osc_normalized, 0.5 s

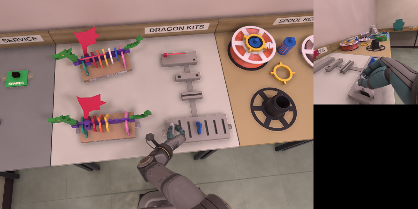R 447 25 84, 77 0 -64, 0 -100 0, 4, tips 13 31 105, 18 48 106, 4 48 106. Base. Camera 213 139 981, 35 -6 -93, -11 -99 3

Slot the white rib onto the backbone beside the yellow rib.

[-0.001, 0.015, 0.171, 0.000, 0.000, 0.000, 1.00, 0.008, 0.102, -0.038, -0.009, -0.045, -0.025, 0.000, -0.034, -0.016, 0.000, 0.000, 0.000]
